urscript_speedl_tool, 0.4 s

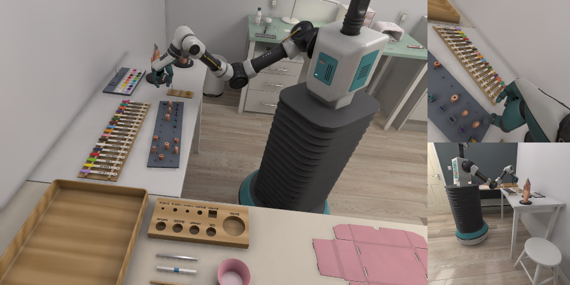R -174 607 1040, 2 100 -1, -96 2 -27, 15, tips 15 25 124, 16 67 126, 7 44 74, -10 40 66, -21 39 59. Base. Camera 1516, 6 66 75, 100 -8 0

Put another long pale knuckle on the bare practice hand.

speedl(in_tool([0.175, -0.004, 0.101, -0.02, -0.05, -0.38]), a=5)
rq_move(215)
set_thumb([0.000, 0.000, 0.000])
set_index([0.000, 0.000, 0.000])
set_middle([0.000, 0.000, 0.000])
set_ring([0.000, 0.000, 0.000])
set_little([0.000, 0.000, 0.000])
set_base([0.000, 0.000, 0.000])
